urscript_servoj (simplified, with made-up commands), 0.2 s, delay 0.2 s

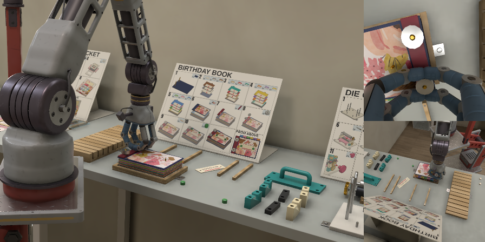R joints -54 33 122 0 25 -75, 556 373 44, 0 0 -100, -62 78 0, 0, tips 18 -5 129, 18 5 129, -18 5 130, -18 -5 129. Torso joints 403. Base. Camera 376 -1099 557, 20 94 -27, 98 -19 6
servoj([-0.9427, 0.5708, 2.1269, 0.0010, 0.4403, -1.3023])
rq_move(255)
set_thumb([0.018, -0.005, 0.129])
set_index([0.018, 0.005, 0.129])
set_middle([-0.018, 0.005, 0.130])
set_ring([-0.018, -0.005, 0.129])
set_torso([0.403])
set_base([0.000, 0.000, 0.0000])

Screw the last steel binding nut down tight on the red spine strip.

servoj([-0.9441, 0.5687, 2.1268, -0.0059, 0.4428, -0.3071])
set_thumb([0.018, 0.013, 0.116])
set_index([0.018, -0.021, 0.108])
set_middle([-0.018, -0.020, 0.107])
set_ring([-0.018, 0.020, 0.108])
set_base([0.000, 0.000, 0.0001])
